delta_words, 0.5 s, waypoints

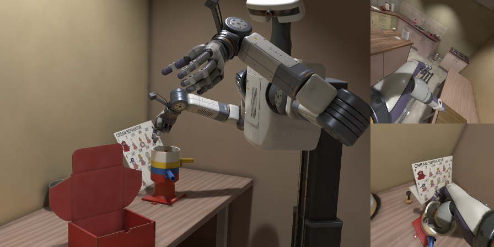R -114 457 2170, -35 94 -4, -16 -2 99, 36, tips 15 11 124, 15 80 126, 6 43 74, -10 40 66, -21 39 59. L -18 97 1116, -84 46 -29, -33 -1 94, 96, tips 15 12 123, 21 -106 124, 4 -106 125, -13 -107 122, -28 -104 102. Base. Camera 723, 1 18 98, 100 -3 0

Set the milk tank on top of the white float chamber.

R left 177 down 40 near 67 tipaway 1 ccw 17 tipright 3 close 4t500504500i500500499m500500500r499500500l500500500 L right 0 B500500500
